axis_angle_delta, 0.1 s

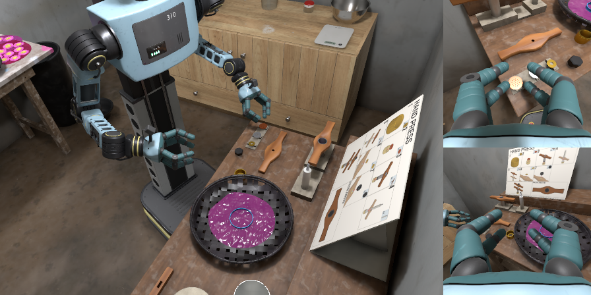R 406 -163 1013, 65 73 -19, 73 -68 -11, 42, tips 19 -31 130, 19 28 130, -19 28 130, -19 -28 130. L 344 213 862, 80 -15 -58, -18 -98 1, 27, tips 19 23 129, 19 -20 129, -19 -20 129, -19 20 129. Base. Camera 1025 -522 1745, -55 42 -72, 67 74 -8

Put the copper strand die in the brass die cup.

right position: -5.5 -1.3 -6.8; rotation: -0.95 -0.31 0.00 4.0; gripper: 5.6; thumb: 0.0 -0.5 0.0; index: 0.0 0.8 0.1; middle: 0.0 0.8 0.1; ring: 0.0 -0.8 0.1
left position: 0.0 0.0 0.0; gripper: 4.3; thumb: 0.0 0.7 0.1; index: 0.0 -0.9 0.2; middle: 0.0 -0.9 0.2; ring: 0.0 0.9 0.2
base: 0.0 0.0 0.0
